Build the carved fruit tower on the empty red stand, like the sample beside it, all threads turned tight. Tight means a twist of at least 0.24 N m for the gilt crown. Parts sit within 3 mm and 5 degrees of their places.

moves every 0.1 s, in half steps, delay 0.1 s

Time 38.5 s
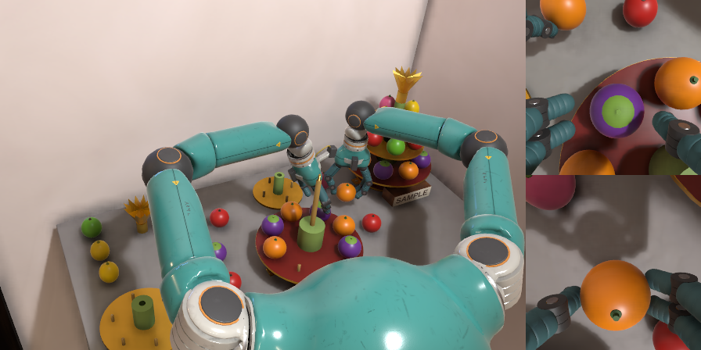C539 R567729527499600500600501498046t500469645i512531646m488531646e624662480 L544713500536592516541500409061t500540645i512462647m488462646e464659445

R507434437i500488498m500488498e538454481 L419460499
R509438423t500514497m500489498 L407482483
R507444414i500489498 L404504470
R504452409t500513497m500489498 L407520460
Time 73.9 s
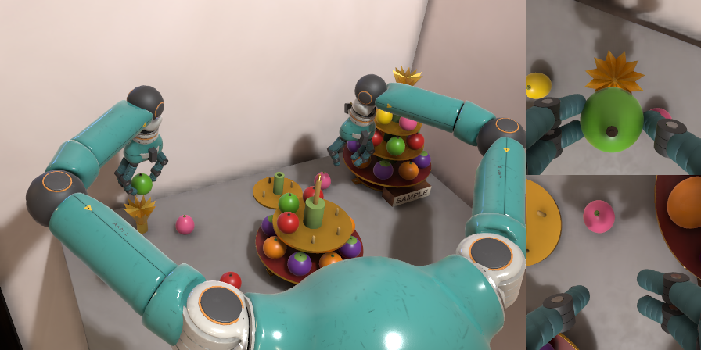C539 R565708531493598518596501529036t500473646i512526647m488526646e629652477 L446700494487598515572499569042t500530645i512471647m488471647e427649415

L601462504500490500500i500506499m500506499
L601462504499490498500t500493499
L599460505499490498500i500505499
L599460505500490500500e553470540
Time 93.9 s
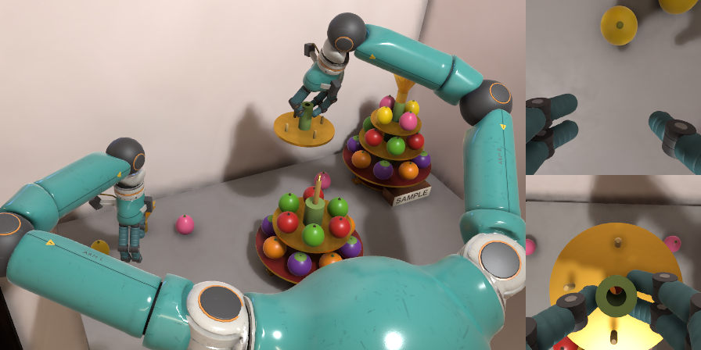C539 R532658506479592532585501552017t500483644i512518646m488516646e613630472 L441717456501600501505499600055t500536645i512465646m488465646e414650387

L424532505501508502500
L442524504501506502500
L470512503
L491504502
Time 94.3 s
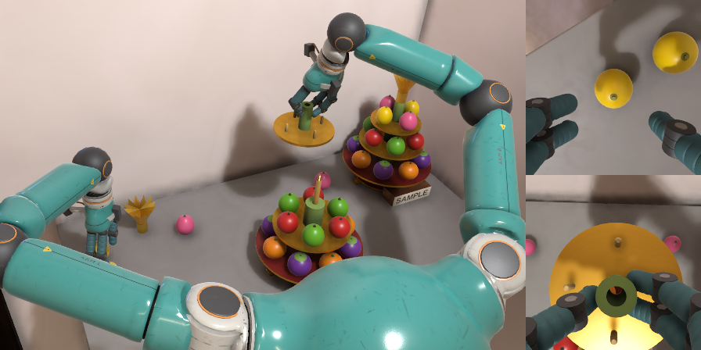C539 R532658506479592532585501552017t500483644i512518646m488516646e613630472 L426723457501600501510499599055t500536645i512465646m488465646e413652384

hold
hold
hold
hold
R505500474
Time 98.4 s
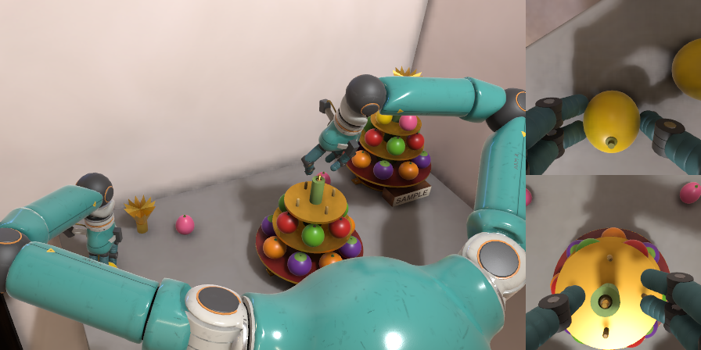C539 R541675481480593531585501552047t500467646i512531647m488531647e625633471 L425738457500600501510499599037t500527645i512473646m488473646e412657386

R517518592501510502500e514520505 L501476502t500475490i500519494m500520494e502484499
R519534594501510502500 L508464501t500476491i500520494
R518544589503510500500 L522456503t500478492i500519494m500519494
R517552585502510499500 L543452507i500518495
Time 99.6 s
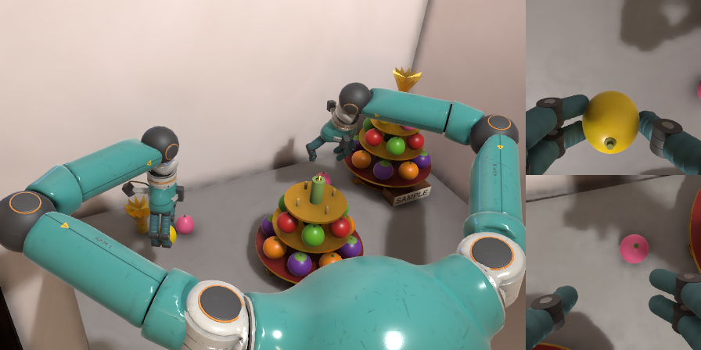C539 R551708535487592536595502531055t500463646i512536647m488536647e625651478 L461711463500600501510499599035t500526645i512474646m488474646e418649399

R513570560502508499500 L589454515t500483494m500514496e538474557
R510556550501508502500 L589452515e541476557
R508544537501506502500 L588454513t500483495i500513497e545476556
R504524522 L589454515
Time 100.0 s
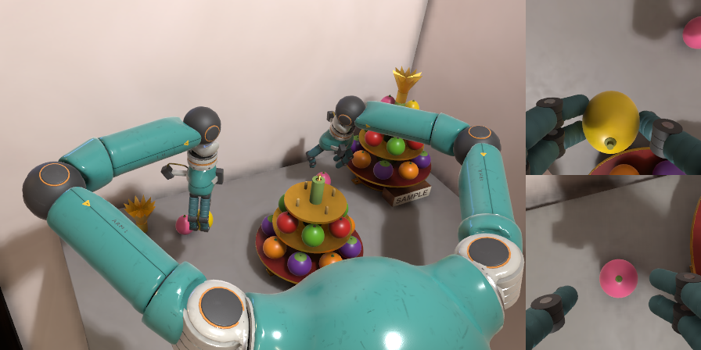C539 R554724548489592537597502525055t500463646i512536647m488536647e619662481 L484699466500600501510499599035t500526645i512474646m488474646e429643414

L589454515
L588454513t500484495m500513497
L589454515
L589454515t500485495i500512497m500512497
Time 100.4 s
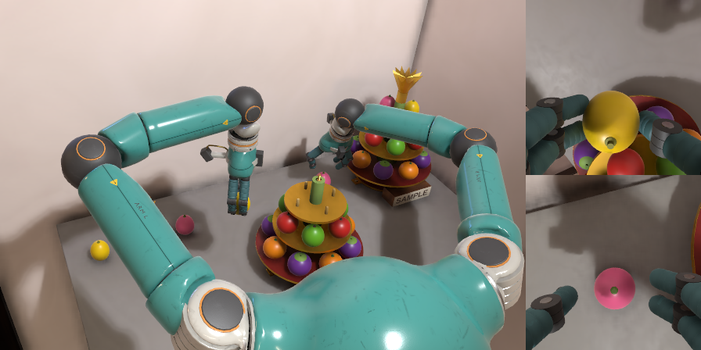C539 R554725549489592537597502525055t500463646i512536647m488536647e619662481 L501690468500600501510499599035t500526645i512474646m488474646e438638423

L589454515
L587456515t500486496i500511497e577468535
L584458514
L571464511
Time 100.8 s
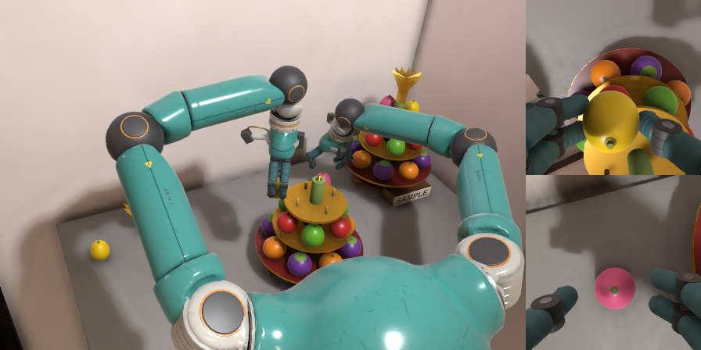C539 R554725549489592537597502525055t500463646i512536647m488536647e619662481 L521680471500600500510500599035t500526645i512474646m488474646e454632432

L552472508
L526484505
L508496501
Lm500511497
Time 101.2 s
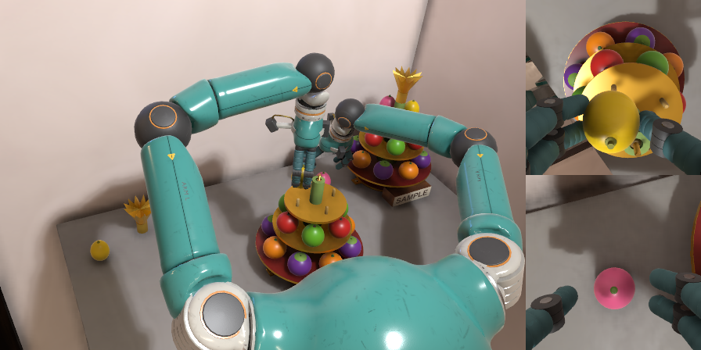C539 R554725549489592537597502525055t500463646i512536647m488536647e619662481 L530676472500600500510500599035t500526645i512474646m488474646e465629436

hold
R500500500 L498504501
L500522500
L501542502
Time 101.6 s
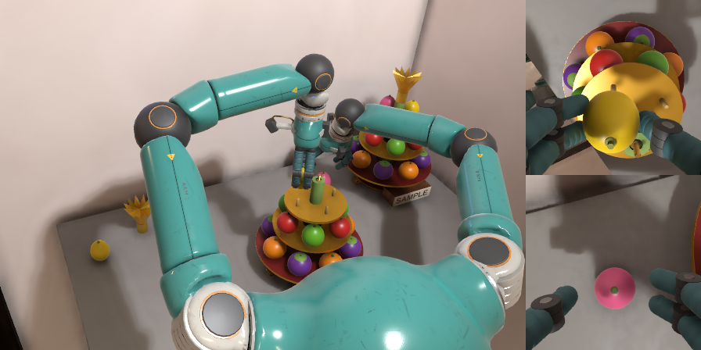C539 R554725549489592537597502525055t500463646i512536647m488536647e619662481 L530676473501600501510499599035t500526645i512474646m488474646e465629436

L500550503
L500548500t500490497i500508498m500508498
L500540500t500497499i500503499m500503499
L500528500t500501500i500499500m500499500
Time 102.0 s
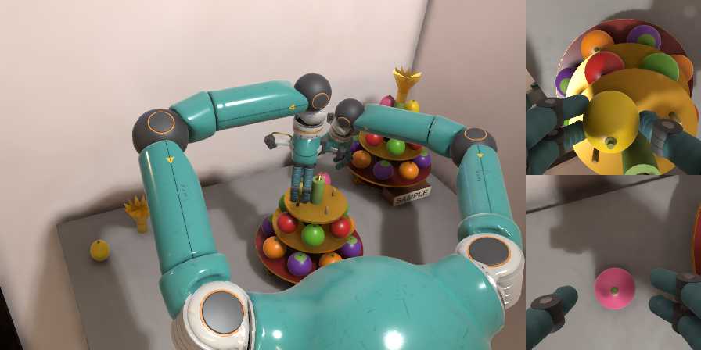C539 R554725549489592537597502525055t500463646i512536647m488536647e619662481 L530687473500600501510499599036t500526645i512474646m488474646e464633437

L500514500t500502500i500498500m500498500
L500504500t500503500i500497500m500497500
Lt500504500i500496500m500496500
L500498500t500505500i500496500m500496500
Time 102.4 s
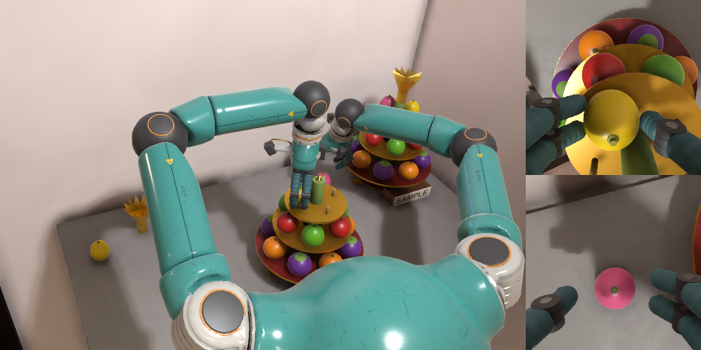C539 R554725549489592537597502525055t500463646i512536647m488536647e619662481 L530690473500600501510499599042t500530645i512471646m488471646e463635438

L500486500
L500472500
L500458500
L496452501t500503500i500496500m500496500
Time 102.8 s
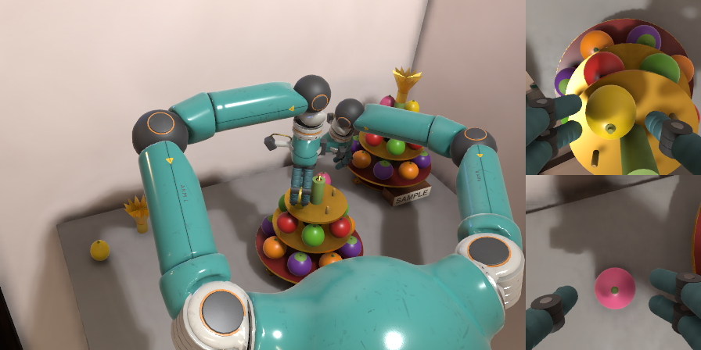C539 R554725549489592537597502525055t500463646i512536647m488536647e619662481 L530686473501600501510499599049t500534645i512468646m488468646e464634438

L471472512500502500500
L443500521500504500500
L426530529500506500500
L419548532500506500500e450528488
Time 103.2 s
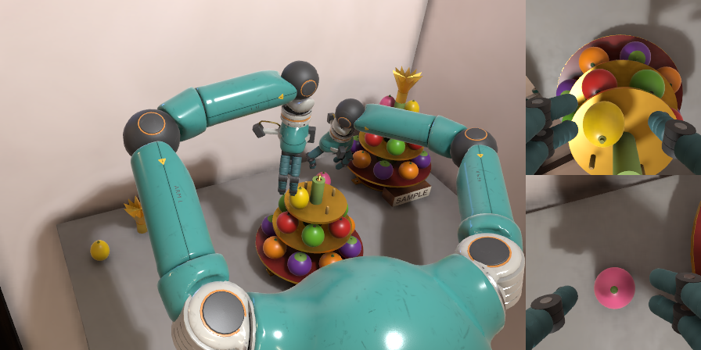C539 R554725549489592537597502525055t500463646i512536647m488536647e619662481 L522682476501600501512499599055t500536645i512465646m488465646e460633436

L417556530500506500500e449532486
L417558530500506500500e451534485
L419560532500506500500
R500502500500502500500 L417562530500506503500
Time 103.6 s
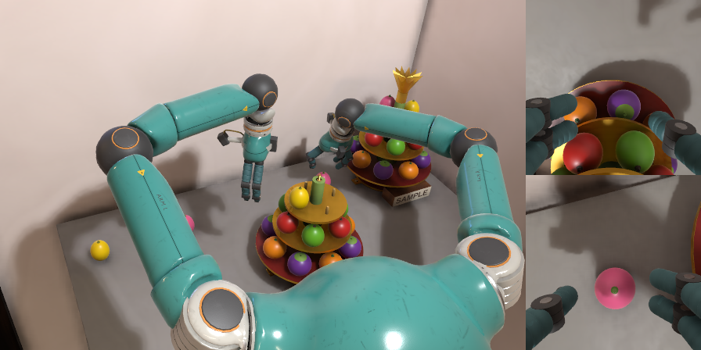C539 R554725549489592537597502525055t500463646i512536647m488536647e619662481 L504694483501600501517499599055t500536645i512464646m488464646e449640433

L419560532501506502500
L419560532500506500500
L417560530500506500500
L420560531501506502500
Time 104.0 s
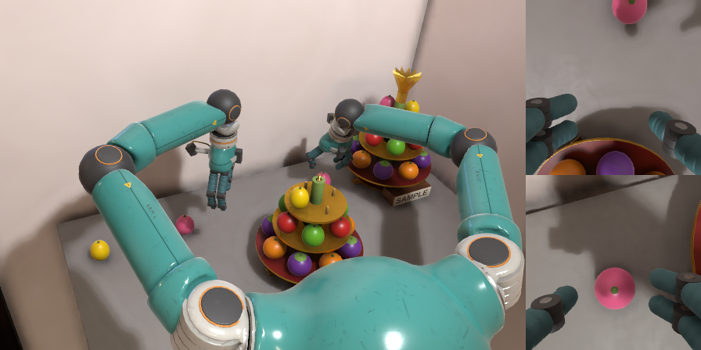C539 R554725549489592537597502524055t500463646i512536647m488536647e619662481 L483709491501600500522500597055t500536645i512464646m488464646e440650430

L422558529501506502500
L423556528500506500500
L435548524500506500500
L452536519
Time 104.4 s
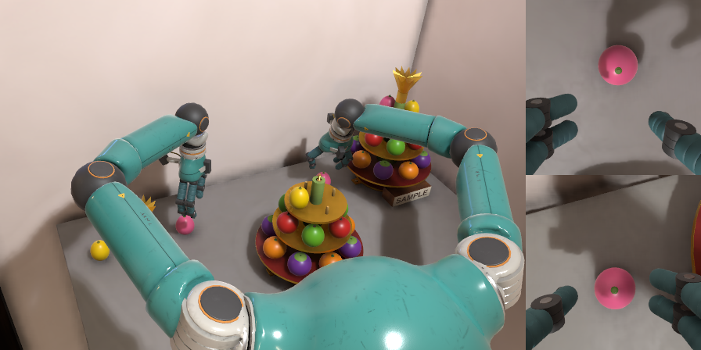C539 R554725549489592537597502524055t500463646i512536647m488536647e619662481 L468720497500600500526500596055t500536645i512464646m488464646e437656429

L474518509
L492506503
hold
hold
hold
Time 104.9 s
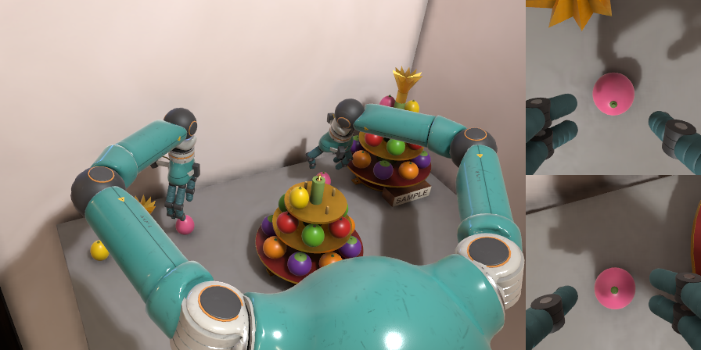C539 R554725549489592537597502524055t500463646i512536647m488536647e619662481 L464724499500600500527500596055t500536645i512464646m488464646e437659429

hold
L500522500
L500546500
L500558500
L502554499t500496500i500504500m500504500
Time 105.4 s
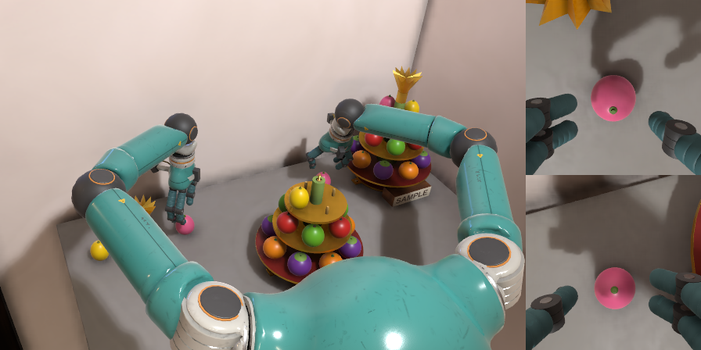C539 R554725549489592537597502524055t500463646i512536647m488536647e619662481 L464729499500600500527500596055t500536645i512464646m488464646e437662429

L502542499i500505500m500505500
L500528500t500495500
L499516498t500496500i500504500m500505500
Lt500496500i500504500m500505500
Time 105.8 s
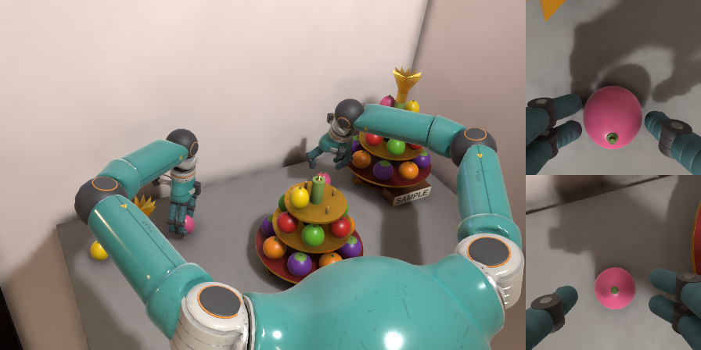C539 R554725549489592537597502524055t500463646i512536647m488536647e619662481 L464738499500600500527500596047t500532645i512468646m488468646e437666430

L500500500t500496500i500504500
L500496500t500494499i500504499m500504499
L500486500t500482495i500512497m500513497
L503474500t500472489i500521494m500521493e499480496
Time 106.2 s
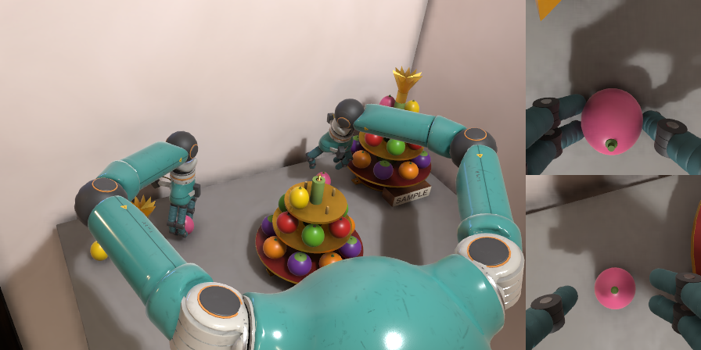C539 R554725549489592537597502524055t500463646i512536647m488536647e619662481 L464739499500600500527500596041t500529645i512471646m488471646e437667430

L509460496t500474490i500520494
L518450487t500476491m500521494
L533442475t500479493i500518495m500519495
L549438465t500480494i500517496m500517496
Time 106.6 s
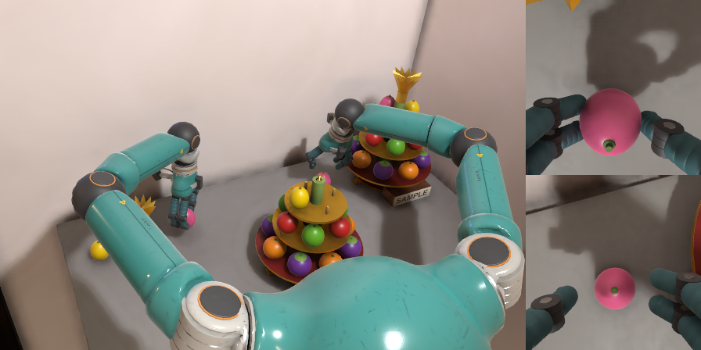C539 R554725549489592537597502524055t500463646i512536647m488536647e619662481 L466731498500600501527499596038t500527645i512472646m488472646e436662429

L561434458t500481494i500516496
L566432455t500482494i500515496m500516496
L568432453t500483495i500514497m500515497
L566432452t500484495i500513497m500514497
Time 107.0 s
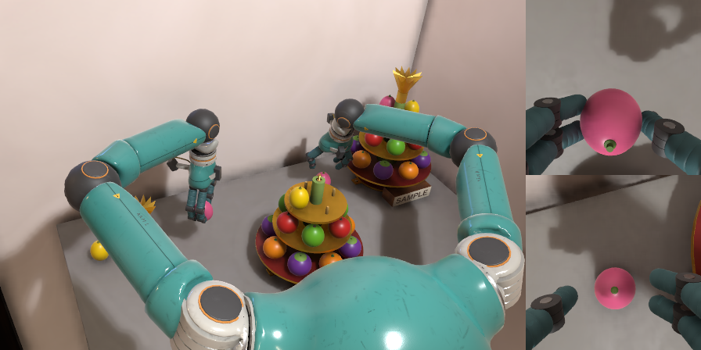C539 R554725549489592537597502524055t500463646i512536647m488536647e619662481 L478716489500600501527499596038t500527645i512472646m488472646e435654427

L569434452e513458498
L569434452t500485496i500512498m500513497e517456499
L569434452t500486496e522458503
L569434452m500512497
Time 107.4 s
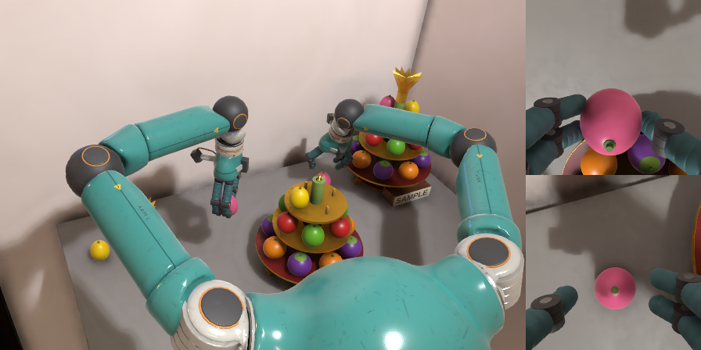C539 R554725549489592537597502524055t500463646i512536647m488536647e619662481 L493702478500600501527499596038t500527645i512472646m488472647e438644426

L569436452t500487496i500511497
L570436454i500510497m500511497
L574438459t500488497
L581440464
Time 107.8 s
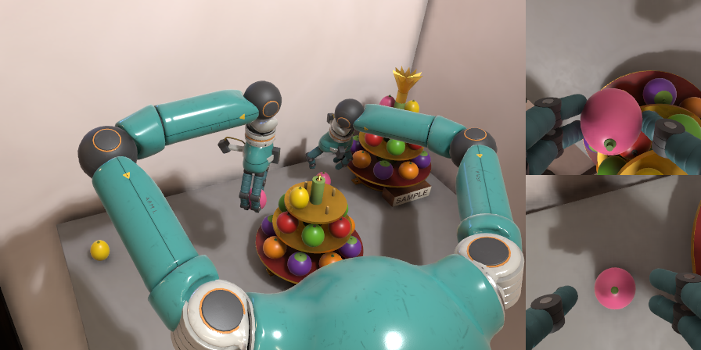C539 R554725549489592537597502524055t500463646i512536647m488536647e619662481 L509687467500600501527499596039t500528645i512472647m488472647e445636428

L588448473
L593458487
L595476506e583476527
L593492523e586486527
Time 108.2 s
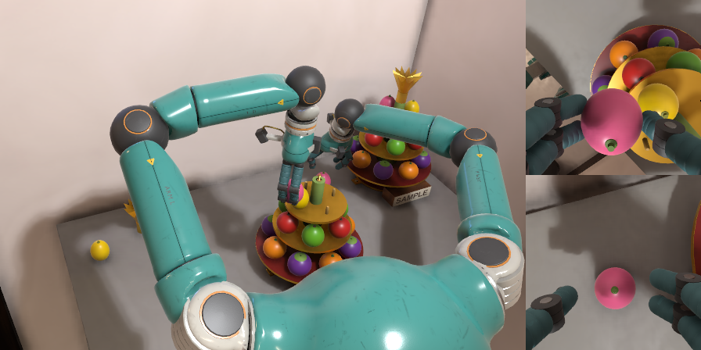C539 R554725549489592537597502524055t500463646i512536647m488536647e619662481 L528676461500600500527500596039t500528645i512472646m488473646e459628432

L575506533
L554512532502502499500
L527510519
hold
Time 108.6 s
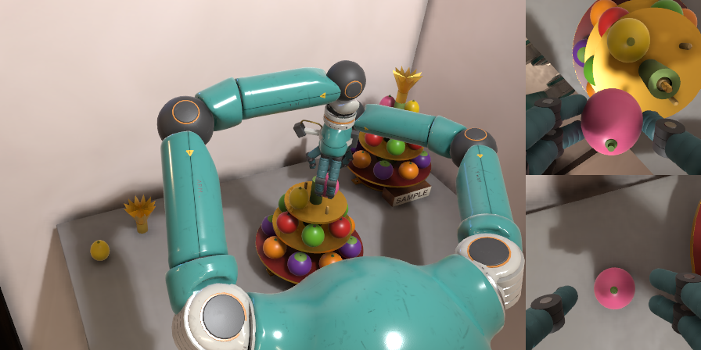C539 R554725549489592537597502524055t500463646i512536647m488536647e619662481 L544676466500600500528500596039t500528645i512472646m488473646e476627438

hold
hold
R500524500 L501522502
R500548500 L502544503
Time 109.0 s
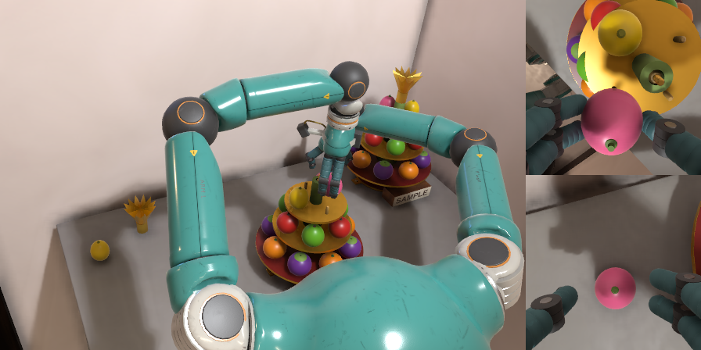C539 R554725549489592537597502524055t500463646i512536647m488536647e619662481 L545676467500600501528499596039t500528645i512472646m488473646e476627438

R500558500 L502552503
R500550500t500505500i500496500m500495500 L501548502t500490497i500507498m500508498
R500540500i500495500 L500538500t500497499i500502499m500503499
R500530500t500505500i500495500m500495500 L500528500t500501500i500499500m500499500
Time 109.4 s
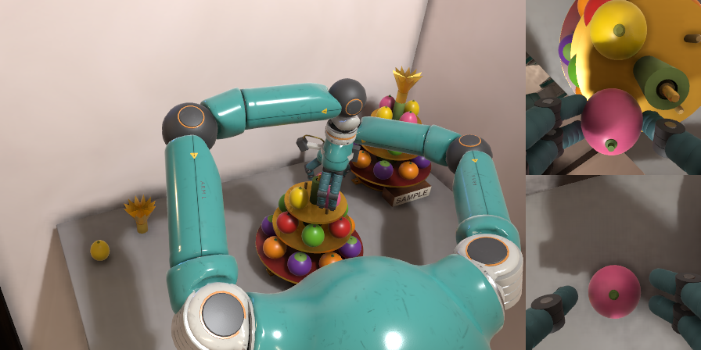C539 R554736549489592537597501524054t500464646i512535647m488535647e618667482 L546686468500600501528499596039t500528645i512472646m488472646e476632440

R500516500t500506500i500495500m500494500 L500514500t500502500i500498500m500498500
R500504500i500495500 L500504500t500503500i500497500m500497500
Rt500508498i500494499m500494499 Lt500504500i500496500m500496500
R500498500t500516495i500488497m500488497 L500498500t500504500i500496500m500496500
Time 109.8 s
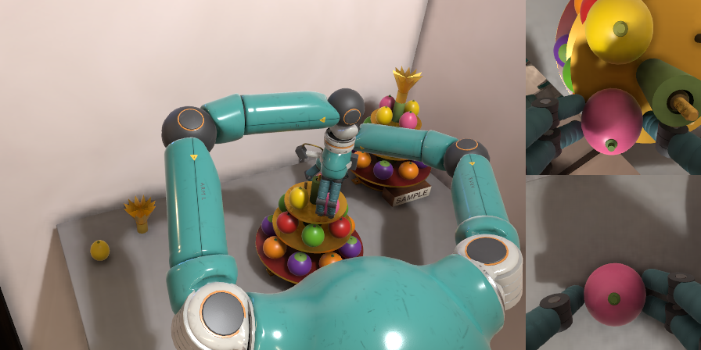C539 R554740549489592537597502524042t500470646i512529647m488529647e618670482 L546690468500600501528499596044t500531645i512470646m488470646e475634441

R500488500t500520493i500485496m500485495 L500488500t500503500
R499474498t500517495i500487497m500486496 L500474500m500498500
R497462492i500486496 L499456498
R494452482t500515496i500487497 L494442495
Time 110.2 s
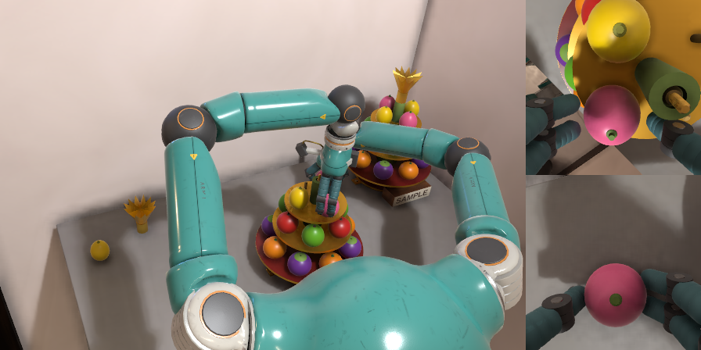C539 R554737549489592537597502524039t500472645i512528647m488528647e618668482 L546687468500600501528499596051t500535645i512467646m488467646e475633441

R491444464m500487497 L478434487
R483440448i500488497e517458492 L456434476
R479436436t500515496m500488497e514454492 L430450471
R477434430t500514496 L411472469
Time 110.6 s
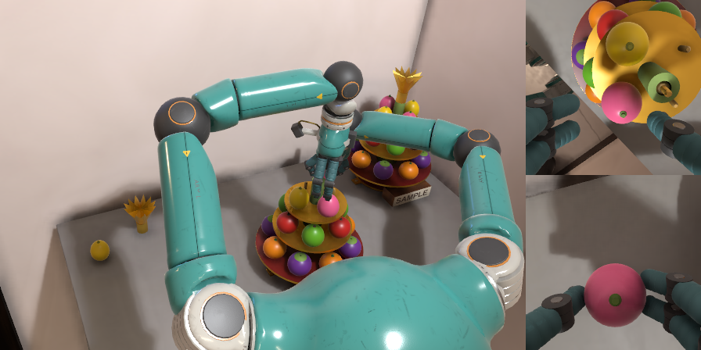C539 R552725541489592538597502524039t500472645i512528646m488528647e621661481 L541674465500600501528499596052t500535645i512466646m488466646e472626436

R477436427i500489497 L401502480e413504461
R477432427 L398520492
R479434426 L398534502
R476436425 L401542505
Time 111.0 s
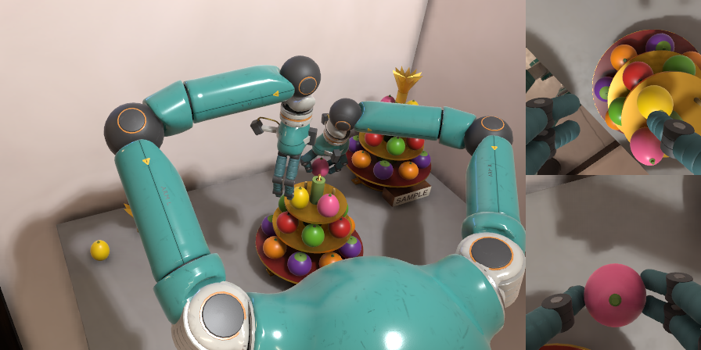C539 R547711525489592538597501524039t500472645i512528646m488528647e623652479 L520672461501600501528499596052t500535645i512466646m488466646e453627428

R476436425 L403544508
R476436425 L404546510
R475434424 L403548511
R475436424 L404548513e449530456
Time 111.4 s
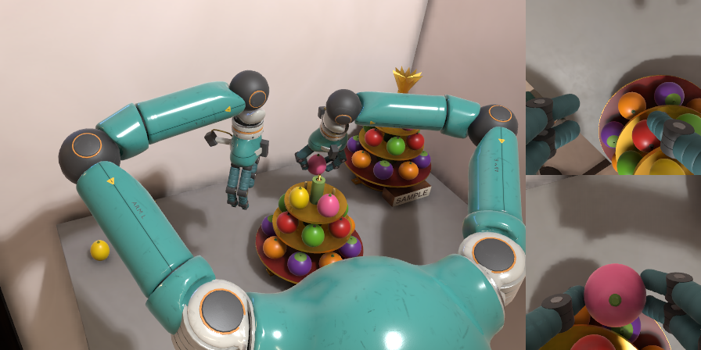C539 R542696509490592538597501524039t500472645i512528646m488528647e622644477 L498682463501600501528499596052t500535645i512466646m488466646e437635420

R477438427e476454488 L404548513e455526454
R478440431 L406548511
R481448442 L406548511
R486462455 L404548513
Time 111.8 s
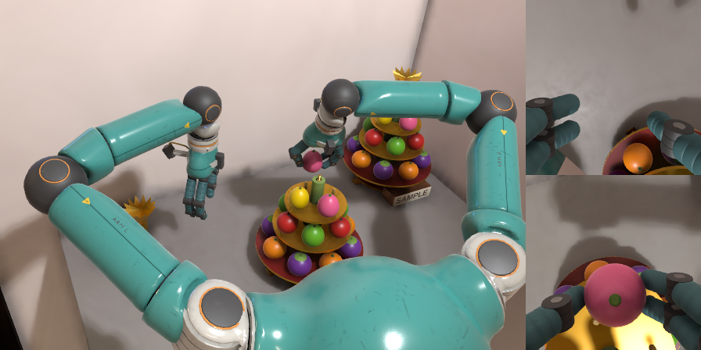C539 R537682492490592537597501524039t500472645i512528646m488528647e617635474 L477693466501600501528499596052t500535645i512466646m488466646e426642410

R492480476 L404548513
R497494492 L406548511
R500500500 L406548511
L406548511e485514474
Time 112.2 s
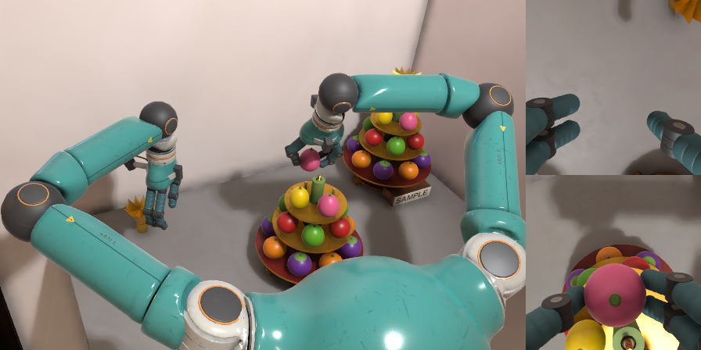C539 R535677486490592537597501524039t500472645i512528646m488528647e614632473 L455704468501600501528499596052t500535645i512466646m488466646e419648402

L406548511
L404546513
L407548510
L410546511
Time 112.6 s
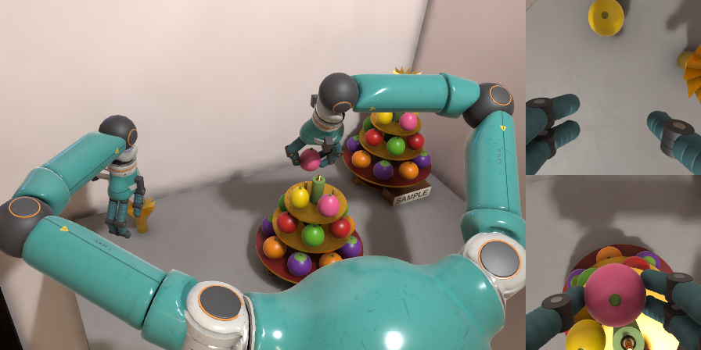C539 R535677486490592537597501524039t500472645i512528646m488528647e614631473 L432715472501600501528499596052t500535645i512466646m488466646e416654398

L424538510
L442528506
L470516503
L491504502
